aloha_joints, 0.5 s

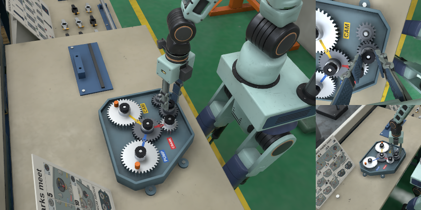R joints -12 9 -20 145 6 26 -127, 299 -32 101, 0 0 -100, -91 -41 1, 34. Torso joints 405. Base. Camera 605 551 828, -27 -60 -75, -94 34 7
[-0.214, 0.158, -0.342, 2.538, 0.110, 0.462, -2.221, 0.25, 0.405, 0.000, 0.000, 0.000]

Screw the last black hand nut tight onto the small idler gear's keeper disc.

[-0.214, 0.158, -0.342, 2.538, 0.110, 0.462, -2.221, 0.13, 0.405, 0.000, 0.000, 0.000]
